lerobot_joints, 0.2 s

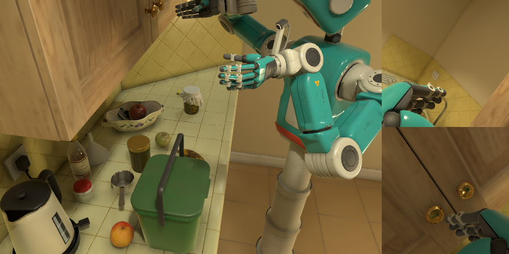R joints 40 99 14 144 56 -100 161, 263 -291 1508, 99 3 -10, 2 -99 -13, 63, tips 10 -8 81, 14 69 82, 3 70 83, -8 70 80, -19 69 68. L joints 67 15 -33 124 3 -90 125, 391 32 1500, 72 -70 2, -69 -72 -5, 63, tips 10 8 81, 14 -69 82, 3 -70 83, -8 -70 80, -19 -69 68. Torso joints 629. Camera 720 407 1716, -46 -67 -58, -83 56 0
{"right_j1.pos": 39.8, "right_j2.pos": 98.5, "right_j3.pos": 14.0, "right_j4.pos": 144.1, "right_j5.pos": 55.8, "right_j6.pos": -100.4, "right_j7.pos": 161.3, "right_grip.pos": 100, "right_thumb_x.pos": 9.8, "right_thumb_y.pos": -7.6, "right_thumb_z.pos": 81.3, "right_index_x.pos": 13.9, "right_index_y.pos": 69.4, "right_index_z.pos": 82.1, "right_middle_x.pos": 2.6, "right_middle_y.pos": 69.8, "right_middle_z.pos": 82.7, "right_ring_x.pos": -8.3, "right_ring_y.pos": 70.0, "right_ring_z.pos": 80.3, "right_little_x.pos": -18.6, "right_little_y.pos": 68.6, "right_little_z.pos": 67.6, "left_j1.pos": 67.3, "left_j2.pos": 15.3, "left_j3.pos": -32.9, "left_j4.pos": 124.2, "left_j5.pos": 3.3, "left_j6.pos": -89.8, "left_j7.pos": 124.6, "left_grip.pos": 100, "left_thumb_x.pos": 9.9, "left_thumb_y.pos": 7.6, "left_thumb_z.pos": 81.3, "left_index_x.pos": 13.9, "left_index_y.pos": -69.4, "left_index_z.pos": 82.1, "left_middle_x.pos": 2.6, "left_middle_y.pos": -69.7, "left_middle_z.pos": 82.7, "left_ring_x.pos": -8.3, "left_ring_y.pos": -70.2, "left_ring_z.pos": 80.2, "left_little_x.pos": -18.6, "left_little_y.pos": -68.6, "left_little_z.pos": 67.6, "t1.pos": 628.5}

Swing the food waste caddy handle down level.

{"right_j1.pos": 39.7, "right_j2.pos": 98.6, "right_j3.pos": 14.0, "right_j4.pos": 143.9, "right_j5.pos": 55.9, "right_j6.pos": -100.3, "right_j7.pos": 161.4, "right_grip.pos": 100, "right_thumb_x.pos": 9.8, "right_thumb_y.pos": -7.6, "right_thumb_z.pos": 81.3, "right_index_x.pos": 13.9, "right_index_y.pos": 69.4, "right_index_z.pos": 82.1, "right_middle_x.pos": 2.6, "right_middle_y.pos": 69.8, "right_middle_z.pos": 82.7, "right_ring_x.pos": -8.3, "right_ring_y.pos": 70.0, "right_ring_z.pos": 80.3, "right_little_x.pos": -18.6, "right_little_y.pos": 68.6, "right_little_z.pos": 67.6, "left_j1.pos": 67.5, "left_j2.pos": 15.2, "left_j3.pos": -33.0, "left_j4.pos": 124.1, "left_j5.pos": 3.3, "left_j6.pos": -90.0, "left_j7.pos": 124.5, "left_grip.pos": 100, "left_thumb_x.pos": 9.9, "left_thumb_y.pos": 7.6, "left_thumb_z.pos": 81.3, "left_index_x.pos": 13.9, "left_index_y.pos": -69.4, "left_index_z.pos": 82.1, "left_middle_x.pos": 2.6, "left_middle_y.pos": -69.7, "left_middle_z.pos": 82.7, "left_ring_x.pos": -8.3, "left_ring_y.pos": -70.2, "left_ring_z.pos": 80.2, "left_little_x.pos": -18.6, "left_little_y.pos": -68.6, "left_little_z.pos": 67.6, "t1.pos": 628.5}
